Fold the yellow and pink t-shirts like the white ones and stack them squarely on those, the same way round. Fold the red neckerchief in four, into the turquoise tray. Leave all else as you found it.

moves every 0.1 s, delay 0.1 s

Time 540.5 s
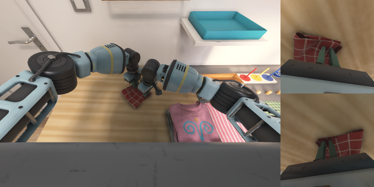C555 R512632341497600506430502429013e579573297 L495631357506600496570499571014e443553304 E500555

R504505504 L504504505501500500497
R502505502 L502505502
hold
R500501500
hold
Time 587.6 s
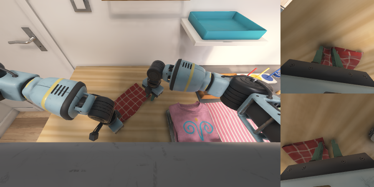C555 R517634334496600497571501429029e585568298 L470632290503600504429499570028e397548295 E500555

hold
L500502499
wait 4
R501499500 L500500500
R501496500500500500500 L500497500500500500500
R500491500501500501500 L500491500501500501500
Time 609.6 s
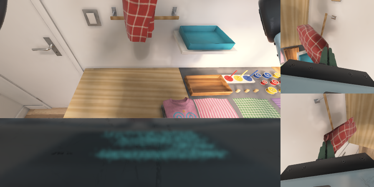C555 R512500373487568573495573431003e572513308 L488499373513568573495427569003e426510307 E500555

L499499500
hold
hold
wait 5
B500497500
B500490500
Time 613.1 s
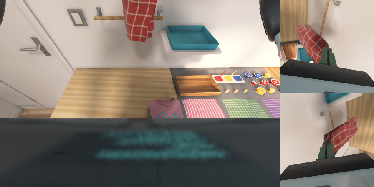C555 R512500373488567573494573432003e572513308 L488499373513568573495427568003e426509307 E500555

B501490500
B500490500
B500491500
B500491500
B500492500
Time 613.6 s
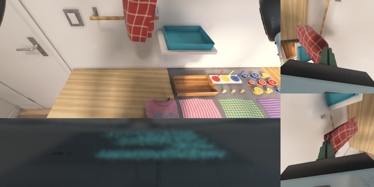C555 R512500373488567573494573432003e572513308 L488499373513568573495427569003e426509307 E500555

B500492500
B501493500
B501494500
B500495500
B500495500
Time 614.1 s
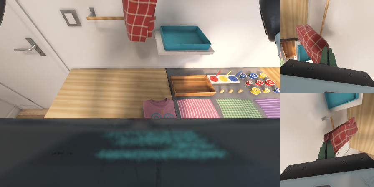C555 R512500373488567573494573432003e572513308 L488499373513568573495427569003e426509307 E500555

B500496500
B500497500
hold
hold
hold
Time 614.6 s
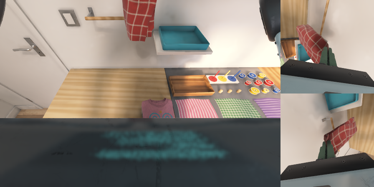C555 R512500373488567573494573432003e572513308 L488499373512568573495427568003e426509307 E500555

hold
hold
hold
hold
hold
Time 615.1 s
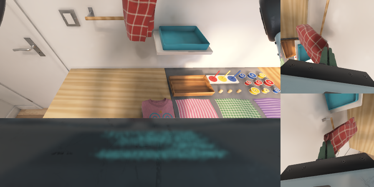C555 R512500373488567573494573432003e572513308 L488499373513568573495427568003e426509307 E500555

hold
R500500500
hold
L500500500
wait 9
B496497500
B486490500
B473481500
B465475500
B462473500
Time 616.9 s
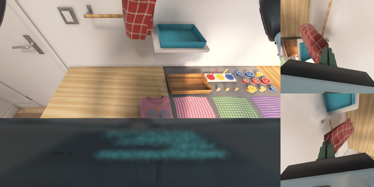C555 R512500373488567573494573432003e572513307 L488499373513568572494428569003e426509306 E500555

B465475500
B473481500
B486490500
B497496500
B502495500
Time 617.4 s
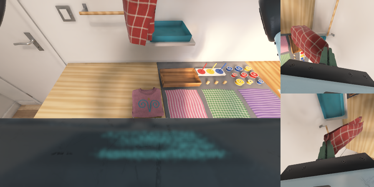C555 R512500373487567573494573432003e571513309 L488498373512567573495427568003e425509307 E500555

B502490500
B500484500
B499478500
B498473500
B498469500
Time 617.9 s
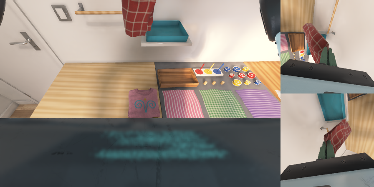C555 R512500373488567573494573432003e572513308 L488498373513567573495427568003e426509307 E500555

B498467500
B499465500
B499464500
B499464500
B499464500
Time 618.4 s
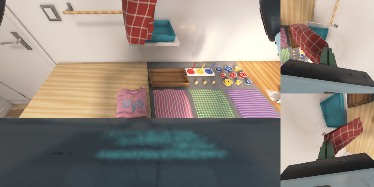C555 R512500373488567573494573432003e572513308 L488498373513567573495427568003e426509307 E500555

B499466500
B499468500
B499472500
B499476500
B499480500
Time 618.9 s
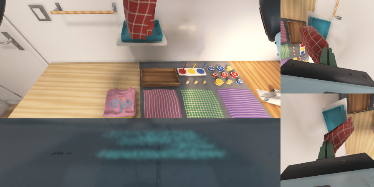C555 R512500373488567573494573432003e571513308 L488499373512568573495427568003e425509307 E500555

B499486500
B500491500
hold
hold
hold
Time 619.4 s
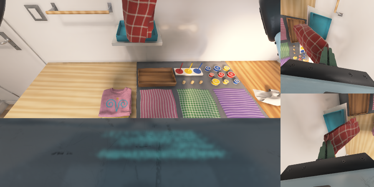C555 R512500373488567573494573432003e572513308 L488499373512568573495427568003e426509307 E500555

hold
hold
hold
hold
hold
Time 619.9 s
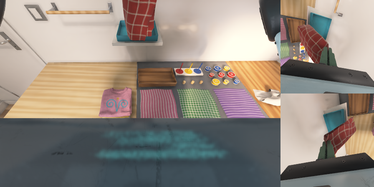C555 R512500373488567573494573432003e572513308 L488499373512568573495427568003e426509307 E500555

hold
hold
hold
hold
hold
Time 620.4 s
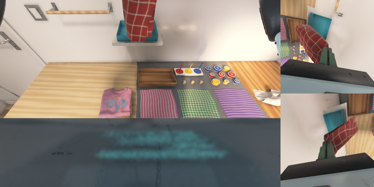C555 R512500373488567573494573432003e572513308 L488499373513568573495427568003e426509307 E500555

hold
hold
hold
hold
hold
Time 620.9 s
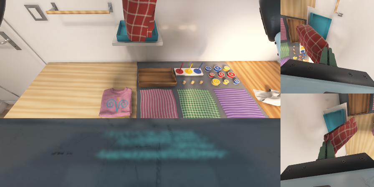C555 R512500373488567573494573432003e572513308 L488499373513568573495427568003e426509307 E500555

hold
hold
R500499502 L500499502
R499499505501500500500 L499499505501500500500
R499498509503500500500 L499498509503500500500
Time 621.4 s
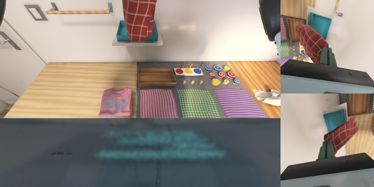C555 R512500374488567573494573432003e571513308 L488498374513567573495427568003e426509307 E500555

R499497513504500500500 L498498513504499500500
R498496517505500500500 L498497517505499500500
R498496519505500500500 L497496519505500500500
R498496520505500500500 L497496520505500500500
R498495520505501500500 L498496519505499500500
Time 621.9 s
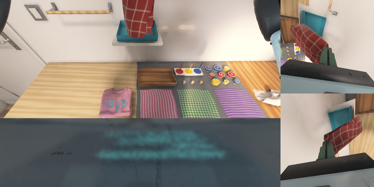C555 R511498383488561578495578438003e569513308 L487497383512561578494422562003e427510307 E500555

R498495519505501500500 L498496519505499500500
R499496519505500500500 L498495519505500500500
R499496520505500500500 L498496520505500500500
R499496520505500500500 L498496520505500500500
R498496520504501500500 L498496520505499500500
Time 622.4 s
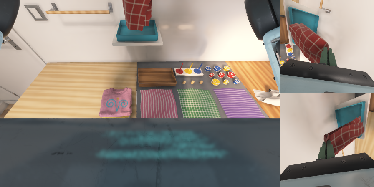C555 R510496393488555583494583444003e565512308 L486495392512555583494417556003e430510308 E500555

R498496520504501500500 L498496520504499500500
R499496519504500500500 L498496520504500500500
R499497519504500500500 L498496519504500500500
R499497518504500501500 L498497518504500500500
R499498515504501500500 L498497515503500500500
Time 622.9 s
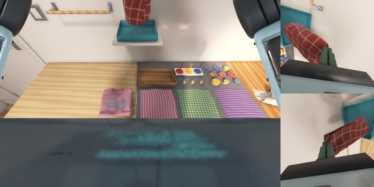C555 R509494404488548587494587451003e557511307 L485493404512548587493413549003e437510308 E500555

R499498510 L499498511502499500500
R500498506501500500500 L500498506502499500500
R500499503 L500499502
R500500501
L499501501
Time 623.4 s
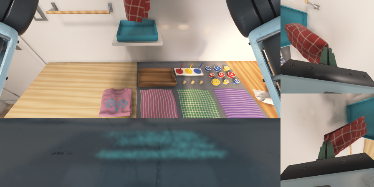C555 R509493407488546588494588453003e553510307 L485492407511546588493412547003e440509307 E500555

hold
hold
hold
hold
hold
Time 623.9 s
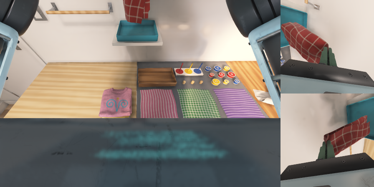C555 R509493407488546588494588453003e553510307 L485492407511546588493412547003e440509307 E500555

R500503501 L500502501
R500513505499500500500e503513509 L500513504499500500500e498512508
R500526508498500500500e506529520 L500527507498500500500e495529519
R501536509e509542527 L499536509498500500500e492542526
R501528504e510541524 L499527504500500500500e491540523
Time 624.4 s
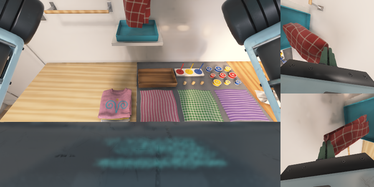C555 R509501404488549586494586450003e556517307 L485499404511549586493414550003e438517308 E500555

R501514497e507531517 L500514497e494530516
R501510494e503524513 L500510495e497524513
R500512495e501524512 L500511496e499525512
R500513498e500525511 L500513497e500527512
R501512498501501500500e499526510 L500513497501500500500e501527511
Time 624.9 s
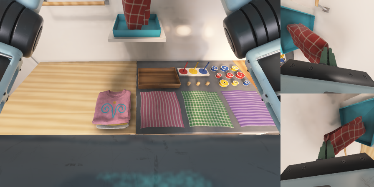C555 R509497392488548587494587451003e558521304 L485495391512548587493413549003e436520305 E500555

R501505495502500500500e496521508 L499505496502499500500e504522508
R500496493502500500500e495512504 L499496494503499500500e506513504
L500494495
R501497499
L500503502
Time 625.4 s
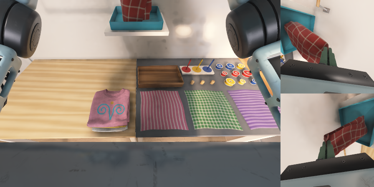C555 R509489385488546588493588453003e556519302 L485488385511546588493412546003e437519303 E500555

hold
hold
R500501500
L499501500
hold
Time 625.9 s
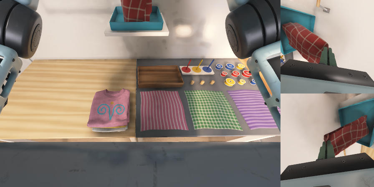C555 R509489386488546588493588453003e556519302 L485488385511546588493412547003e438519303 E500555

hold
hold
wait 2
R501497500 L500497500
R501493499 L500493499499500500500
R500486495 L500485496498501500500
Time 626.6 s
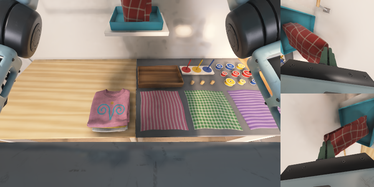C555 R509488385488547588493588453003e556518301 L485487385511546588493412547003e438517302 E500555

R500481492499500500500 L499481493498501500500
R501483489497500500500 L500483489498500500500
R501489487497500500500 L500488486497500500500
R501495482497500500500 L500494482496500500500
R501499478496500500500 L500499478495500500500
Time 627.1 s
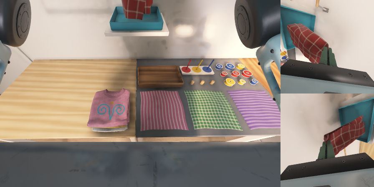C555 R509481379488550586493586449003e554512299 L485480379512551585493415552003e440511300 E500555

R501500474495500500500 L499500473495500501500
R501500471494500499500 L500500471495500501500
R501500472495500499500 L500500472496500500500
R501502474496500500500 L500502474496500500500
R501508476497500500500 L499508476496500500500
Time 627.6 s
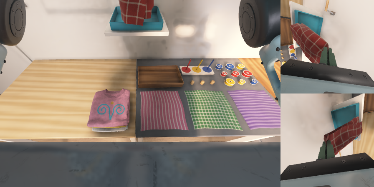C555 R509481364488557581494581442003e556512300 L485480364512558581494419559003e438511300 E500555

R501514477497500500500 L499513478497500500500e487506502
R501520481497500500500e511513505 L499519481498500500500e483508503
R500523485e516511504 L499524485498500501500e483509503
R501525493e518511504 L500526492e481511502
R501529501e518514504 L500529500e482513502
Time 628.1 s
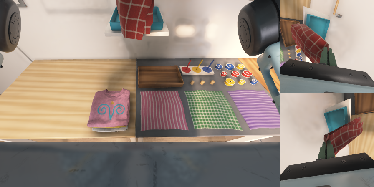C555 R509490355488559580494580440003e561517302 L485488355512560579495421561003e431515301 E500555

R500528507e518512503 L500528507e483512500
R500525509501500500500e516510502 L499525510501499500500e484509500
R500519512502500500500e511509502 L500519513502500499500e485505498
R500511516502500500500 L500512515502500499500
R500505520503500500500 L499505519504500500500
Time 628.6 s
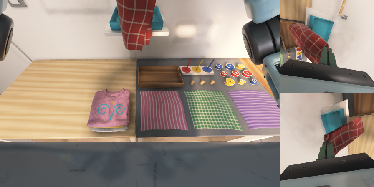C555 R509502361488558581494581441003e569524303 L485501360512559580494420560003e422520301 E500555

R500504524505500500500 L499505524505500500500
R501503528506500500500 L499504529506500500500
R501503531506500501500 L500503531506499500500
R500503532507501501500 L500502531507499500500
R500503530507501500500e494509502 L499503530507500500500
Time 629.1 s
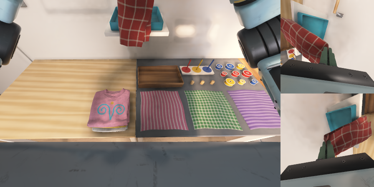C555 R509504375488550586493586449003e569527304 L485502375512550586493414551003e423523302 E500555

R500502528507500500500 L498504529507500500500
R500503528507500501500 L499504528506499499500
R501504527507501501500 L499503527506499499500
R501504527506501500500 L499504526507500500500
R500504527506500500500 L499504526507500500500
